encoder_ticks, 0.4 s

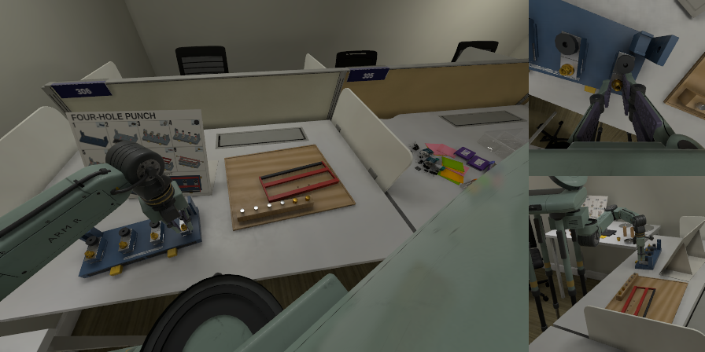R joints -75 98 78 137 -104 -93 113, 548 35 71, 1 1 -100, 8 -100 -1, 18. Torso joints 564. Base. Head -32 48. Camera 223 -42 542, 57 -36 -74, -53 -85 0
1189,3169,2930,3601,862,995,3335,18,564,0,0,2048,1683,2594

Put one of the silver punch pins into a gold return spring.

1194,3190,2899,3595,826,989,3327,18,564,0,0,2048,1683,2594
